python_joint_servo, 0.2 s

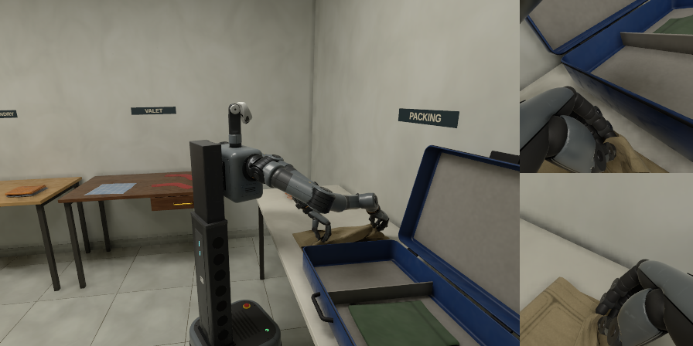R joints 24 72 -41 93 57 -35 57, 636 -397 70, 10 34 -93, 95 -31 -1, 0, tips 16 45 120, 25 60 124, 6 62 124, -13 56 121. L joints 83 -11 -83 70 -128 48 -112, 278 -379 85, -20 -19 -96, -68 74 0, 0, tips 17 -45 121, 25 -59 125, 6 -58 124, -13 -51 121. Torso joints 670. Base. Camera -606 -1299 723, 51 83 -25, 85 -53 -2
right.servo_j([0.420, 1.259, -0.715, 1.622, 1.001, -0.615, 0.995])
right.gripper.move(0.000)
right.move_thumb(0.016, 0.045, 0.120)
right.move_index(0.025, 0.060, 0.124)
right.move_middle(0.006, 0.062, 0.124)
right.move_ring(-0.013, 0.056, 0.121)
left.servo_j([1.453, -0.196, -1.454, 1.230, -2.230, 0.831, -1.955])
left.gripper.move(0.000)
left.move_thumb(0.017, -0.045, 0.121)
left.move_index(0.025, -0.059, 0.125)
left.move_middle(0.006, -0.058, 0.124)
left.move_ring(-0.013, -0.051, 0.121)
torso.move(0.670)
base.move(0.000, 0.000, 0.000)

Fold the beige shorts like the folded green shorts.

right.servo_j([0.405, 1.243, -0.716, 1.605, 0.986, -0.585, 0.994])
right.move_thumb(0.021, 0.071, 0.106)
right.move_index(0.023, 0.040, 0.116)
right.move_middle(0.006, 0.051, 0.120)
left.servo_j([1.425, -0.214, -1.484, 1.198, -2.241, 0.792, -1.959])
left.move_thumb(0.021, -0.071, 0.107)
left.move_index(0.023, -0.037, 0.115)
left.move_middle(0.006, -0.047, 0.119)
left.move_ring(-0.013, -0.052, 0.121)
